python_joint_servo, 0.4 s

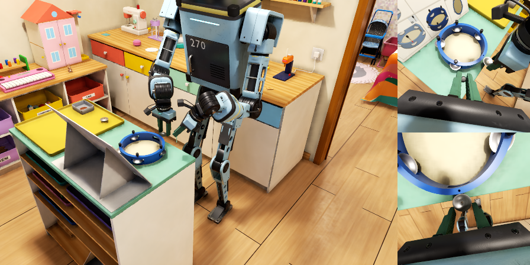R joints 43 -2 -49 82 23 -104 51, 411 15 820, 1 0 -100, 1 -100 0, 39. L joints 25 7 -4 105 43 -94 -49, 469 147 898, 28 -58 -76, -90 -43 -1, 11. Torso joints 505. Base. Camera 1280 901 1608, -66 -52 -54, -63 78 3
right.servo_j([0.752, -0.042, -0.857, 1.424, 0.405, -1.817, 0.886])
right.gripper.move(0.039)
left.servo_j([0.444, 0.130, -0.064, 1.826, 0.743, -1.639, -0.852])
left.gripper.move(0.011)
torso.move(0.505)
base.move(0.000, 0.000, 0.000)

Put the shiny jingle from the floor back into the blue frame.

right.servo_j([0.756, -0.041, -0.855, 1.405, 0.406, -1.802, 0.876])
right.gripper.move(0.036)
left.gripper.move(0.000)
